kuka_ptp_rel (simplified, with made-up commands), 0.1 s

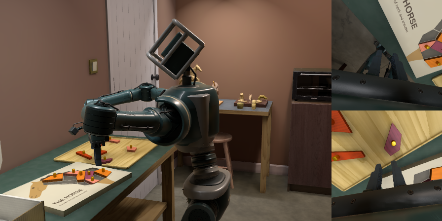R joints 93 24 -99 79 94 -83 -15, 532 -110 89, 0 0 -100, -93 37 0, 22. L joints 132 72 -124 137 -76 86 98, 302 265 162, -1 -1 -100, 61 -79 0, 22. Torso joints 424. Base. Camera -378 1424 616, 32 -93 -20, -94 -33 -2

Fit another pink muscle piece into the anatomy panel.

R: PTP_REL {A1 0.18, A2 1.69, A3 -0.77, A4 -1.86, A5 0.66, A6 0.53, A7 -4.18}
L: PTP_REL {A1 -0.23, A2 0.03, A3 -0.17, A4 0.07, A5 -0.34, A6 -0.23, A7 0.03}
SET_torso({t1 1.8})
